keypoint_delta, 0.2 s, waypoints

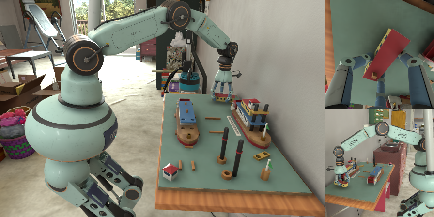R 319 406 1046, 0 100 0, -26 0 -97, 50, tips 0 -23 148, 31 22 151, -31 22 151. Base. Camera 451, 1 42 91, 100 -1 0

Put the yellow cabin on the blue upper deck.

R476480473488500489511500512t500513495i496492499m504492499 B500500500
